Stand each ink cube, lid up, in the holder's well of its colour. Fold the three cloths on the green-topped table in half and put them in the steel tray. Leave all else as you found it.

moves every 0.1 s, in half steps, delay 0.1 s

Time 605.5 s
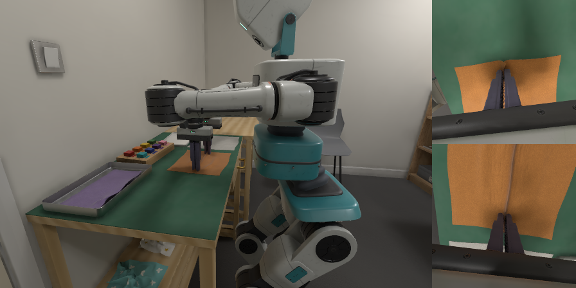C518 R488588489500600501402500522002e524516554 L478588443500600500402500522005e470515368

hold
R498506501
R500506500
R500506500500500500497
hold
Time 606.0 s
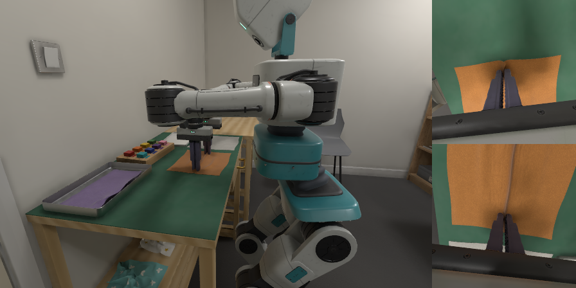C518 R488588489500600501402500522005e524516554 L478588443500600500402500522005e470515368

hold
R500506500500500500505
hold
hold
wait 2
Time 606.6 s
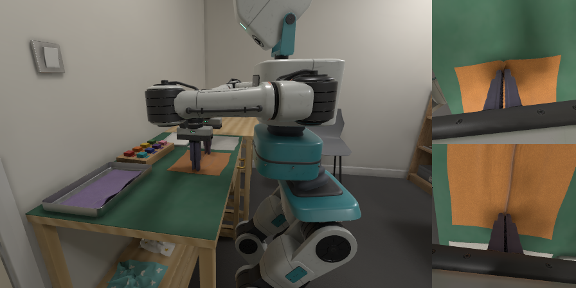C518 R488588489500600501402499522002e524516554 L478588443500600500402500522005e470515368

hold
hold
R500506500499500498500
hold
hold
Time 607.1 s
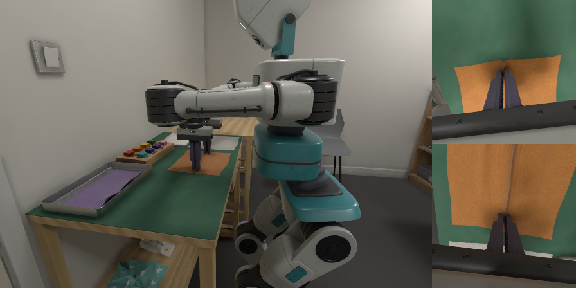C518 R488588489500600501402500522004e524516554 L478588443500600500402500522005e470515368

hold
hold
R500508500
hold
R500506500
hold
hold
hold
hold
R500508500
hold
R500506500
hold
hold
hold
hold
R500508500
hold
R500506500
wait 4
R500508500
hold
R500506500
hold
hold
R500506500500500500495 L497508499500500500495
L497506499
R500508500
hold
R500506500
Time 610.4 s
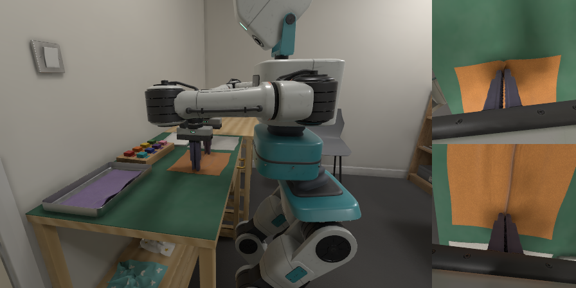C518 R488588489500600501402500522002e524516554 L478588443500600500402500522002e470515368

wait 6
R500508500
hold
hold
R500500500 L497500499
R500492500 L497492499
R500478500 L497476499
R500462500501500502500 L500460500501500502500
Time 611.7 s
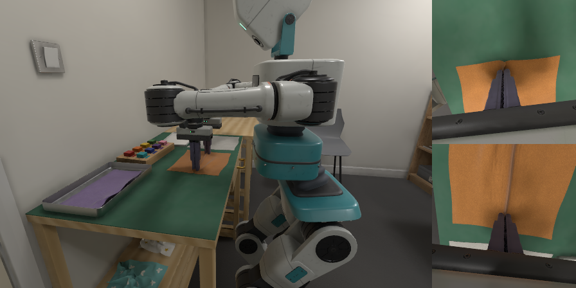C518 R488588489500600501402500522002e524516554 L477588443500600500402500522002e470514368

R501450502501500502500 L500450500
R500440500501500502500 L500440500499500503500
R500432500501500502500 L500432500499500503500
R499428498502500504500 L500428500500500504500
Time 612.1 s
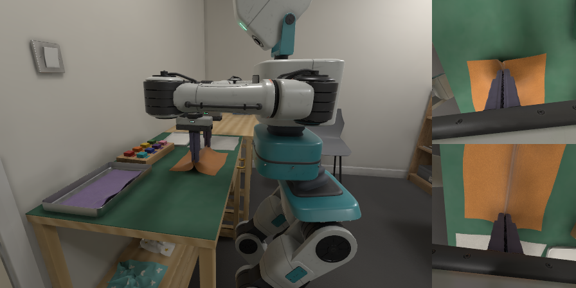C518 R488575489498600501402498522002e525511554 L477575443498600501402498522002e470507368

R498428494 L498428496
R493428490502500504500 L493428490502500504500e505458491
R482436477502500506500 L481436476502500506500e506458473
R472446464501500506500e457466471 L473446464501500506500
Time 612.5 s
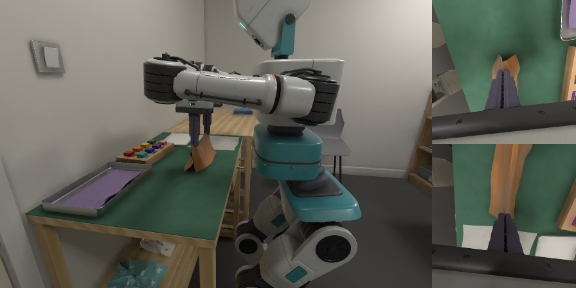C518 R487559487495600502403495522002e520505552 L476559441495600502402495522002e471498365

R462464451501498508500 L463464450501500508500
R455480445502498510500 L457478445502500510500
R452490440502500510500 L452488440502498510500
R452494438502500510500 L452492440499498509500
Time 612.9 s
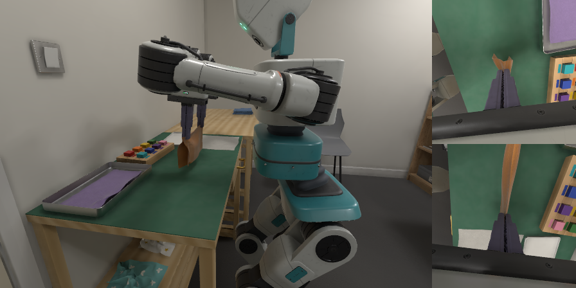C518 R479553478490599503403490521002e511501545 L469552432489599503403489521002e472496356

R452494438500500511500 L454494439499500509500
R452494440500500511500 L454496439500500511500
R452494440500498511500 L454496439502500510500
R452496440502498510500 L454494439501500508500
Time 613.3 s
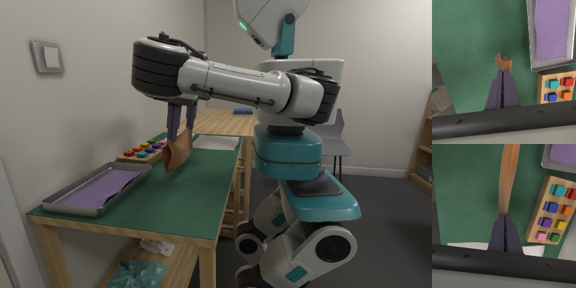C518 R467551463482598505404482521002e497498530 L457551417481598504404481521002e475497339

R452496440502500510500 L452494440501498508500
R452494440502500510500e469486444 L452494440500498511500
R452494440500498511500e475482441 L454494439500500511500
R452494440500498511500e477486442 L455494441502500510500
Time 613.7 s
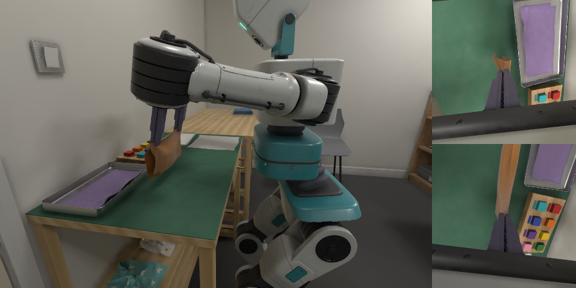C518 R458550452477597506405476520002e491496520 L448550406476597505405475520002e479499330

R452494440500500511500e478490440 L452494440502498510500
R449494443502500510500e480494439 L451494441502498510500
R447496447503498512500 L446496445502500510500
R440498452501498513500 L442498451500500511500
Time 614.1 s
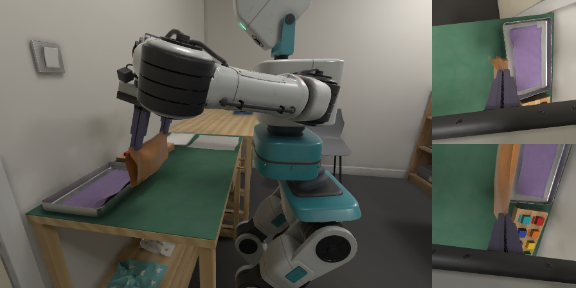C518 R448549439470595507407470519002e486493506 L438548393469595506407469519002e484501320

R433500461501500513500 L433500461501498513500e513502484
R427504473501500513500 L429504472501498513500
R424508485501498513500 L426506484503500512500
R422510496501498513500 L424510496503500512500
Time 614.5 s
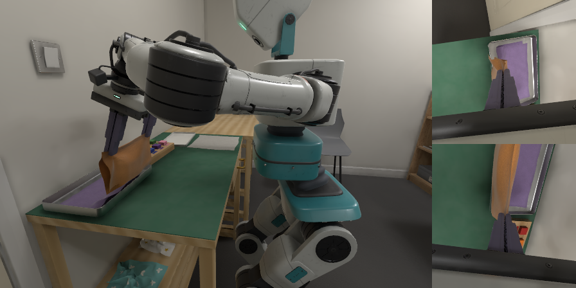C518 R431549429462592509410461518002e483494493 L422549383461592507410460518002e487503316

R423512507500500511500 L423510507503500512500
R423512514502500510500 L425512513500500511500
R424514515502500510500 L424512515500500511500
R426512516500500511500 L426512515503500512500
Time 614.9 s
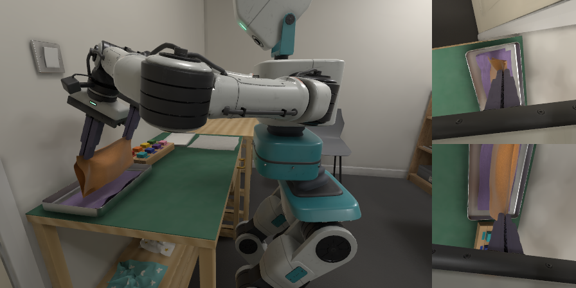C518 R417551431456589510412455517002e482496490 L407551384455589509413455517002e483505321

R430512515500500511500 L430510515503500512500e482504529
R436512514502500510500 L436508514502500510500
R446508512501500508500 L446506510501500508500
R456506510501500506500 L456506508501500506500
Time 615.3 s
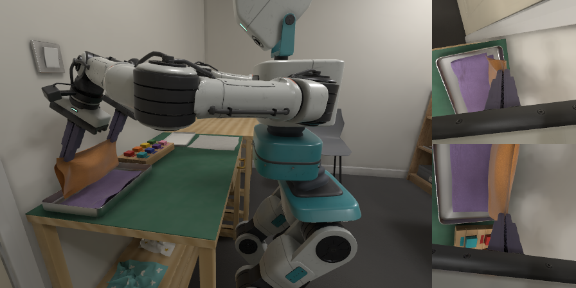C518 R400554434450586511416448517002e481500484 L391554388449585510416448517002e478507330

R468506507502500506500 L470504506501500506500
R482504503 L483504505
R492500501 L492502501
hold
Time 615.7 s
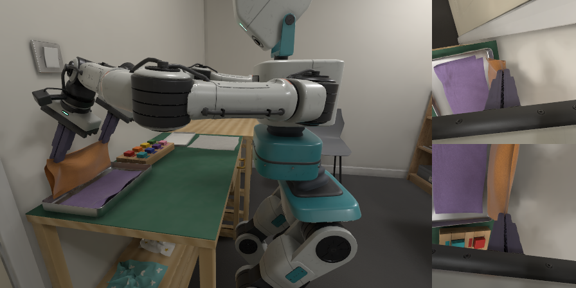C518 R394555435447584512417446516002e481501482 L385555389447584510418446517002e476508332

hold
hold
hold
hold
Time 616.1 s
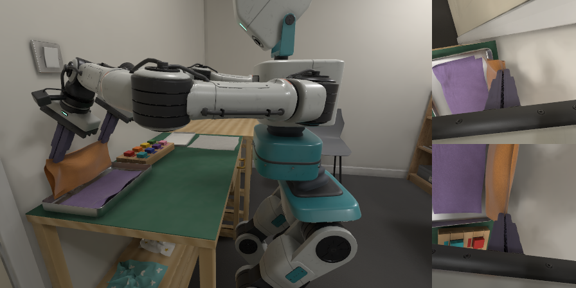C518 R394555435447584512418446516002e481501482 L385555389446584510418445517002e476508332

hold
hold
hold
hold
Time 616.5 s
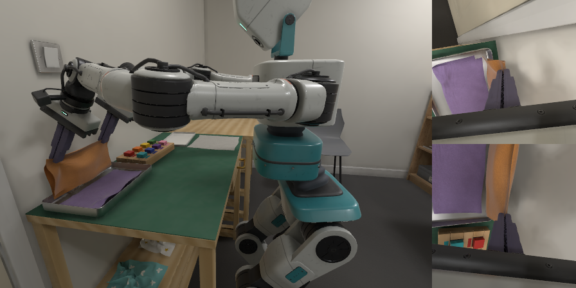C518 R394555435447584512417446516002e481501482 L385555389446584510418445517002e476508332

hold
hold
hold
R500506500 L500504500
R500512500 L500510500
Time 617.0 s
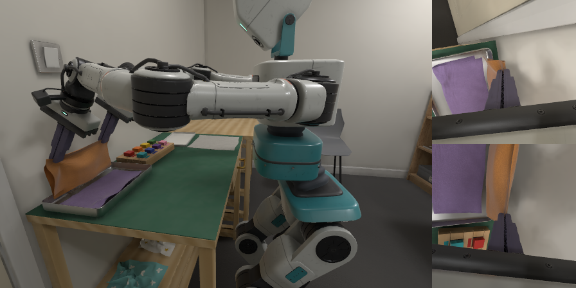C518 R394555435447584512418446516002e481501482 L385555389446584510418445517002e476508332

R503518501 L502520499
R506522499 L506526498
R512522497 L514526496
R520522496 L520522496501500497500
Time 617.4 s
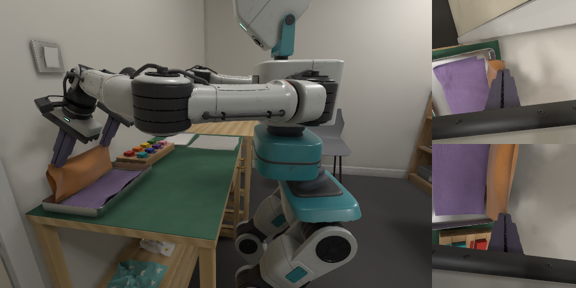C518 R395559435447584512418446516002e481503483 L386559389446584510418445517002e477509332

R524520496499500498500 L524518496
R526518495498500496500 L526518495499500498500
R526518495 L526520495498500496500
R524520496498500496500 L524520496
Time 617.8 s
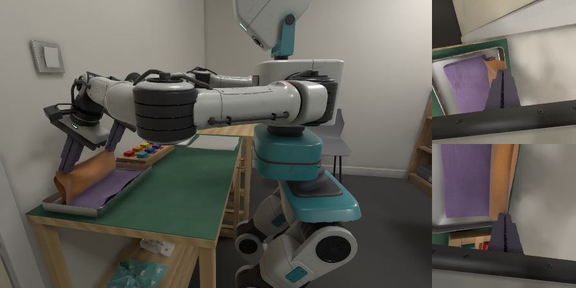C518 R400563434448585511417447517002e481504486 L391563388447584510417446517002e479511328

R524520496 L524520496500500496500
R524520496500500496500 L524522496
R524522496 L524522494498500496500
R524522494498500496500 L524522494498500496500
